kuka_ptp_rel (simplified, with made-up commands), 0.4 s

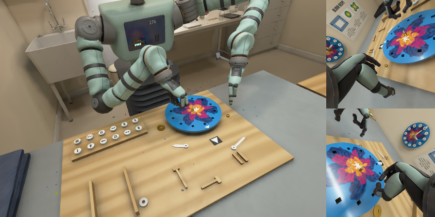R joints 46 17 -34 120 65 -130 84, 462 -22 81, 0 0 -100, 94 34 0, 1, tips 14 29 91, 15 49 92, 6 37 62. L joints 101 77 -109 120 69 -31 51, 490 192 68, 0 0 -100, -77 64 0, 48, tips 13 2 103, 12 -80 105, 5 -37 62. Torso joints 200. Base. Camera 914 -239 480, -74 25 -62, 40 91 -10

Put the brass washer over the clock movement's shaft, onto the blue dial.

R: PTP_REL {A1 -5.92, A2 8.00, A3 6.83, A4 5.76, A5 3.73, A6 3.32, A7 -6.48}
R: GRIP(26.3)
R: SET_thumb({thumb_x -0.7, thumb_y -11.1, thumb_z -0.3})
R: SET_index({index_x -1.3, index_y 10.8, index_z 0.0})
L: GRIP(47.8)
